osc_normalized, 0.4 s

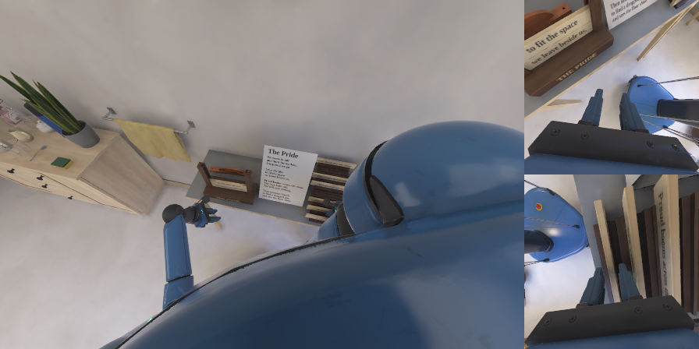R 193 -483 55, 13 15 -98, 76 -65 0, 28. L 440 40 151, 3 -53 -85, -100 -5 0, 32. Base. Camera 92 -32 963, 47 -24 -85, -46 -89 0

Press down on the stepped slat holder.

[0.000, 0.000, -0.120, 0.004, 0.001, 0.001, 1.00, 0.000, 0.000, 0.000, 0.000, 0.000, 0.000, 0.32, 0.000, 0.000, 0.000]
